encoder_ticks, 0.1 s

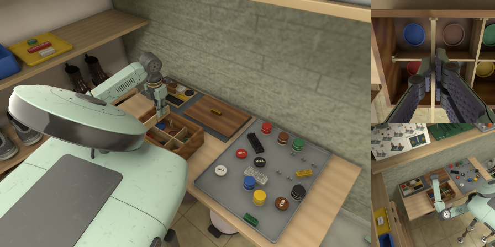R joints -81 108 65 108 64 106 -19, 609 160 147, 0 1 -100, -27 -96 -1, 4. Torso joints 592. Base. Camera -90 -350 864, 64 35 -69, 41 -91 -8
1128,3282,2792,3277,2778,3259,1831,4,592,0,0,2048

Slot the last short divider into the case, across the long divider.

1117,3293,2809,3288,2772,3235,1837,0,593,0,0,2048
